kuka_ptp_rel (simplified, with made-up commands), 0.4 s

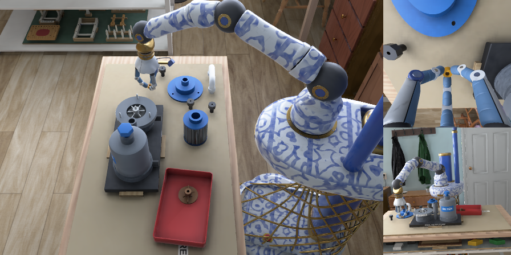R joints 20 66 14 56 -15 59 -78, 661 -139 860, 1 0 -100, 30 95 1, 14, tips 0 -14 147, 14 8 146, -12 7 146. Torso joints 581. Base. Camera 268 817 1874, 14 -60 -78, -97 -23 0

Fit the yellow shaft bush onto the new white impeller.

PTP_REL {A1 -3.24, A2 -8.81, A3 0.85, A4 4.22, A5 1.07, A6 4.62, A7 4.12}
GRIP(0.1)
